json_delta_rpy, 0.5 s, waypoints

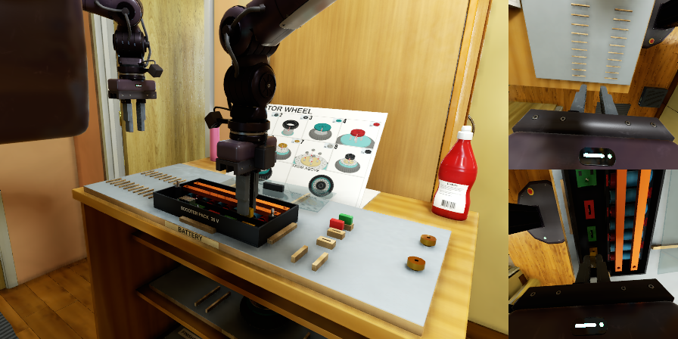R 395 -92 69, 0 1 -100, 100 1 0, 10. L 471 343 157, -1 0 -100, -100 -1 1, 23. Base. Camera -24 -410 280, 78 57 -26, 59 -80 3

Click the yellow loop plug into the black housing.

{"right": {"position": {"x": 1.3, "y": -0.2, "z": -14.6}, "grip": 0.00}, "left": {"position": {"x": 0.3, "y": 0.1, "z": -0.1}, "rotation": {"roll": 0.1, "pitch": -0.2, "yaw": -0.5}}, "base": {"forward": -0.1, "left": 0.7, "turn_left": 0.0}}
